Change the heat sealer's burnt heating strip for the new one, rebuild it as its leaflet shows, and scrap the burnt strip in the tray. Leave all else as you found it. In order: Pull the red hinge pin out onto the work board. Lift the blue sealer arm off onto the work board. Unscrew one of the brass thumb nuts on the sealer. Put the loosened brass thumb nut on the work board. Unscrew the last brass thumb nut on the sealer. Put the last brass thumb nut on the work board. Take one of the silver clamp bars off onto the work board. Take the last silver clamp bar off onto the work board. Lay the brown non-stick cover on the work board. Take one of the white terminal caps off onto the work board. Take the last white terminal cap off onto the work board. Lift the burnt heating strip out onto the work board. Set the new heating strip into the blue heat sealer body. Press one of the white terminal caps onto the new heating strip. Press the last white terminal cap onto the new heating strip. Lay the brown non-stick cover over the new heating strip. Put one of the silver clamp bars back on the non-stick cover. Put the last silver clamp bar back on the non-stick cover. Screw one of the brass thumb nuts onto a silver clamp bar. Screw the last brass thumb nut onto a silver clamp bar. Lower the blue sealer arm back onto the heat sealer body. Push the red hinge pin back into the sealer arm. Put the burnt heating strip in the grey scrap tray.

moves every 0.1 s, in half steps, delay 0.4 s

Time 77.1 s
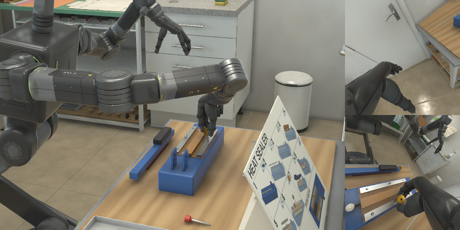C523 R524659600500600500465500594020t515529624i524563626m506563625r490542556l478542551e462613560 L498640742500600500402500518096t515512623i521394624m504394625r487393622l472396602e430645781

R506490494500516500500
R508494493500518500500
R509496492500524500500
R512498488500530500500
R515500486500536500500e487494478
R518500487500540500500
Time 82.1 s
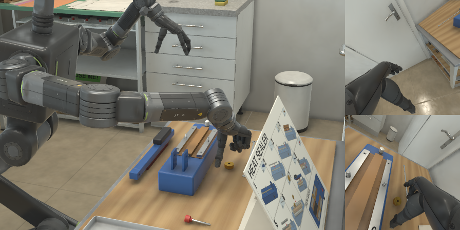C523 R539676590498600502564500577071t515488623i515604624m506543577r490540566l479539559e454618546 L498640741500600500402500518096t515512623i521394624m504394625r487393622l472396602e430645781

R496488500500502500500t500511502i500495502
R492472502501506497500t500516501i500489501e492476491
R488458503501512497500t500516498i500489501
R484450505501516497500t500512492i500488497
R482452506502516499500t501512485i500488489
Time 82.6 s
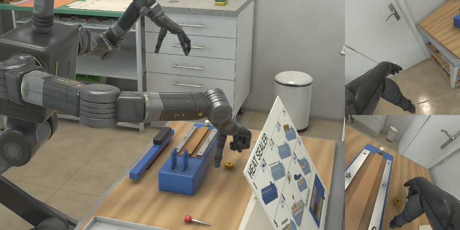C523 R539676590498600502564500577072t515488623i515605624m506543575r490540566l479539559e454618546 L498640741500600500402500518096t515512623i521394624m504394625r487393622l472396602e430645781

R483452507503516498500t501510486i501486483
R483460507502518499500t501511490i501489486
R485472506501518497500t501512495i501490492
R479482508502522496500t501513498i501490498
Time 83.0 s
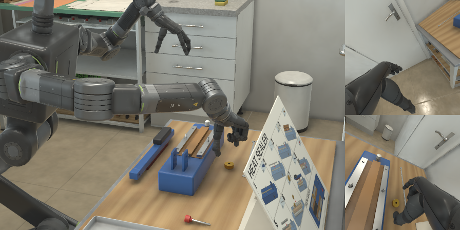C523 R537668592499600502570499572044t515508619i515589624m506543575r490540566l479539559e451612543 L498640741500600500402500518096t515512623i521394624m504394625r487393622l472396602e430645781

R470486513504530495500i501489500e475458485
R461484516503540494500t500499499i500499499m500500499r500500499
R455484522501548495500t499493500i500499500r499500500
R451484524503552494500t500498500i500497500r499500500e478456494
